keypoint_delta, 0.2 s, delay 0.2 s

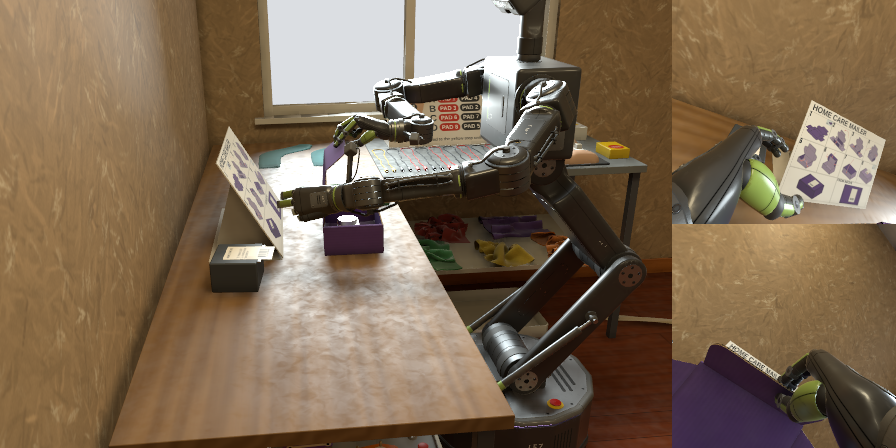R 4 426 1715, -80 59 -4, -59 -81 -1, 0, tips 15 43 123, 25 55 127, 6 55 126, -10 41 57, -22 41 51. L -92 496 1474, -26 38 88, 96 1 28, 63, tips 15 -8 124, 24 -86 125, 6 -86 125, -10 -40 66, -21 -39 59. Base. Camera 1447, -1 36 93, 100 2 0

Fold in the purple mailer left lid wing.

R519581500455425500468419500t503518492i496486494m499488494r499501499l500500500 L497505533496499499504499501t500500500i500500500m500500500r500500499l500500500 B500500500
